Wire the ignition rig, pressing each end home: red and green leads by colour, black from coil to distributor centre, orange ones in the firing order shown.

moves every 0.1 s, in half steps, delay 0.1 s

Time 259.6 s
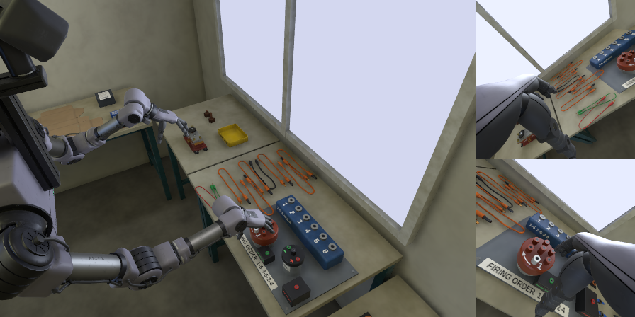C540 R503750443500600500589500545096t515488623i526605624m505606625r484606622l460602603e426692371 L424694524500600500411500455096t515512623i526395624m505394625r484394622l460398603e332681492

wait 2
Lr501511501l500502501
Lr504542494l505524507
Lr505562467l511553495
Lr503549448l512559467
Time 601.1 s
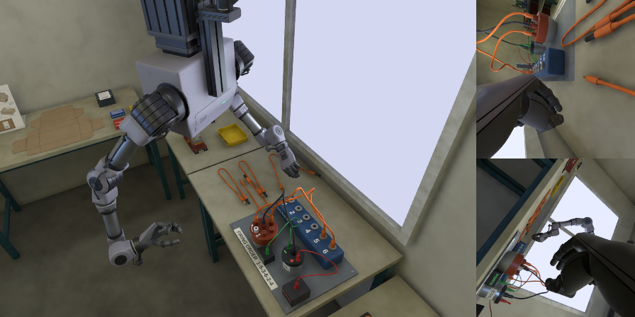C540 R430756444599498483517486598026t515526624i522567625m505567625r489540566l473538560e378684455 L559770541564577492516498599004t515463624i521443625m505444626r489460567l473462559e479683598

L497500500497494503500t500503500i500497500m500497500
L494502500496486507500t500506500i501494500m500494500
L490504499494478510500t500508500i501492500m500491500
L489504498491474513500
L487506500490470515500
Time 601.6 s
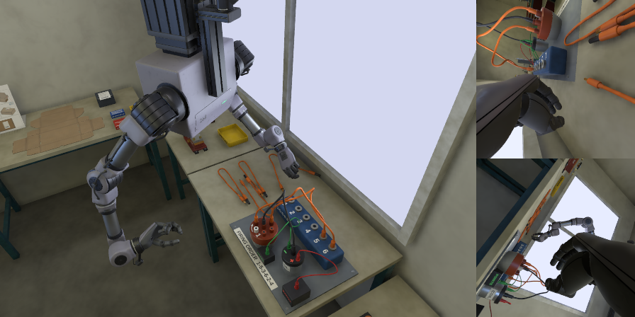C540 R430756444599498483517486598026t515526624i522567625m505567625r489540566l473538560e378684455 L558771541561579495507501600015t515468624i522438625m505438625r489460567l473462559e477683598

L487506502490468515500m500499500
L486508504490466515500t500501500
L485508505490466515500
L486510507493466515500
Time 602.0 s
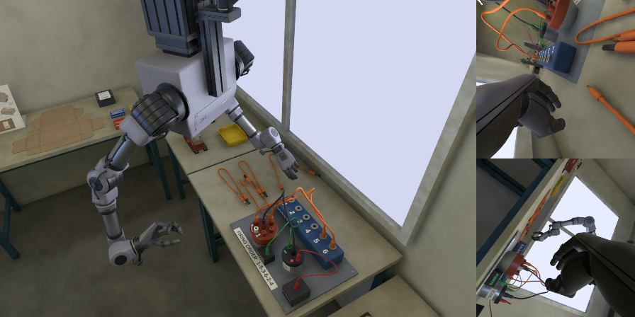C540 R429756444599498483517486598026t515526624i522567625m505567625r489540566l473538560e378684455 L555772542553585502485508599022t515471624i522435625m505434625r489460567l473462559e473684595

L485510508493466515500
L487510510494466513500
L485512511494464513500
L484512513494464513500
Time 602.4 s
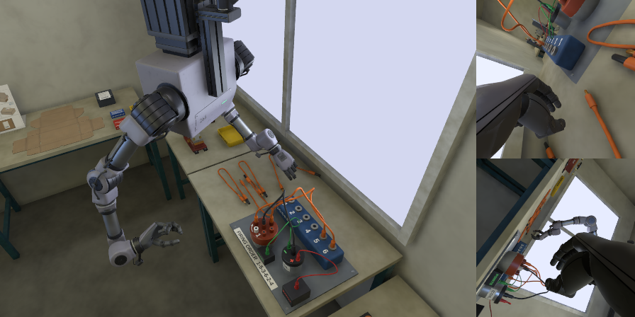C540 R429756444599498483517486598026t515526624i522567625m505567625r489540566l473538560e378684455 L551774543542590508461510591022t515472624i522435625m505434625r489460567l473462559e468684592

L481510513494464513500
L481510513495466512500
L481510510492466512500
L479506506492466512500
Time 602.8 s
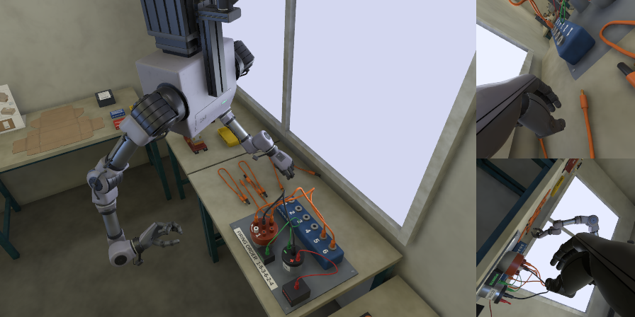C540 R429756444599498483517486598026t515526624i522567625m505567625r489540566l473538560e378684455 L547777546531594514438509578022t515472624i522435625m505434625r489460567l473462559e463685589

L479504503491466511500
L480502502491466511500
L480500502488464511500
L482496500489466509500
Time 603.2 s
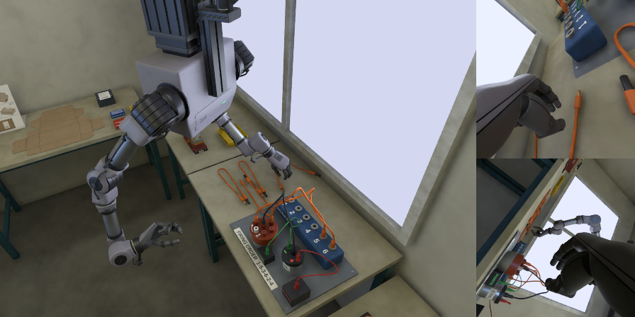C540 R429756444599498483517486598026t515526624i522567625m505567625r489540566l473538560e378684455 L543778547521597513422508562022t515472624i522435625m505434625r489460567l473462559e458685585

L486496501489466509500
L493498499488466508500
L500498500489464507500
L502498501489464507500
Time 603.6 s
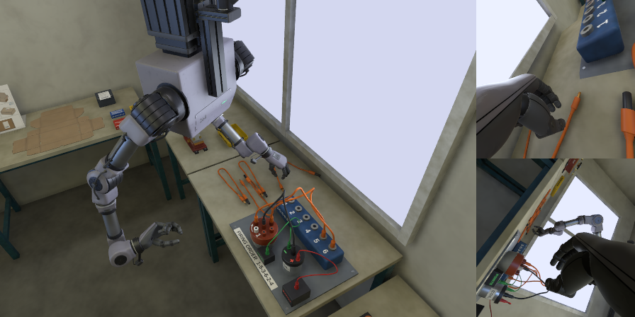C540 R429756444599498483517486598026t515526624i522567625m505567625r489540566l473538560e378684455 L539778547510599508408506538022t515472624i522435625m505434625r489460567l473462559e454684582

L500498500489466507500
L502498501488466505500
L502498501488464505500
L502498501488466505500
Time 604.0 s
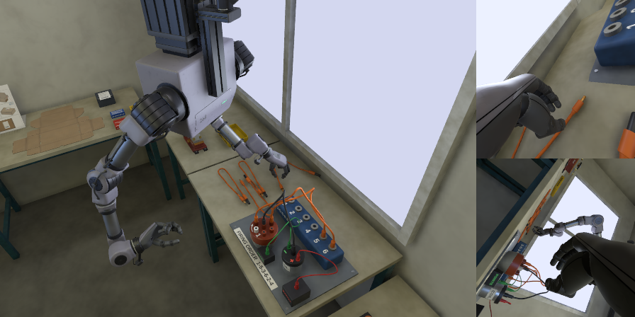C540 R429756444599498483517486598026t515526624i522567625m505567625r489540566l473538560e378684455 L539777547504600502401504513022t515472624i522435625m505434625r489460567l473462559e453685579

L499500502488470505500
L500500503490474505500
L500500503492478503500
L500498500493482502500
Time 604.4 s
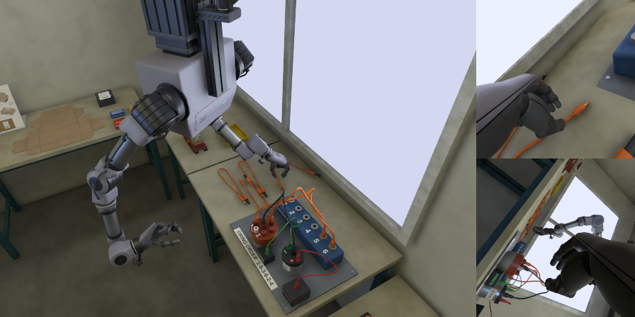C540 R429756444599498483517486598026t515526624i522567625m505567625r489540566l473538560e378684455 L539777547501600494400501491022t515472624i522435625m505434625r489460567l473462559e452686577

L500500500496486502500
hold
hold
hold
